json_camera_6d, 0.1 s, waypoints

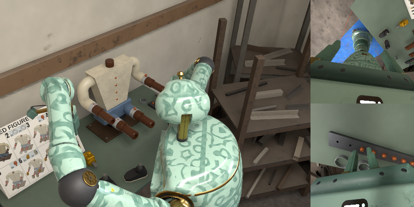R 115 53 1920, -3 79 61, -97 -16 17, 25. L -277 130 1055, -2 79 61, 15 -60 78, 110. Base. Camera 1268, 2 -79 -61
{"right": {"position": [0.115, 0.053, 1.920], "rotation": [-0.234, 0.590, -0.773, -0.972, -0.163, 0.170], "gripper": 0.025}, "left": {"position": [-0.277, 0.130, 1.055], "rotation": [-0.988, -0.112, 0.108, 0.154, -0.603, 0.783], "gripper": 0.110}, "base": [0.000, 0.000, 0.000]}

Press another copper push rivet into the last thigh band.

{"right": {"position": [0.115, 0.063, 1.930], "rotation": [-0.226, 0.590, -0.775, -0.973, -0.168, 0.156], "gripper": 0.025}, "left": {"position": [-0.278, 0.130, 1.055], "rotation": [-0.988, -0.112, 0.108, 0.154, -0.603, 0.783], "gripper": 0.110}, "base": [0.000, 0.000, 0.000]}
